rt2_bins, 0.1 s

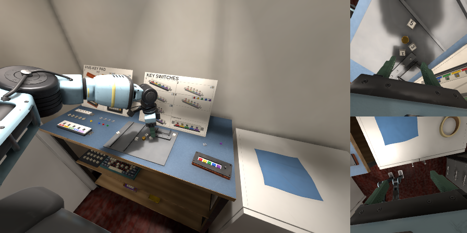R 415 -377 201, 0 0 -100, 0 -100 0, 110. L 585 282 45, 0 0 -100, 87 49 0, 66. Base. Camera 195 28 470, 76 25 -60, 32 -95 0

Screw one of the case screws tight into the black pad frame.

0 128 128 128 128 128 128 0 128 129 128 128 128 128 101 128 128 128
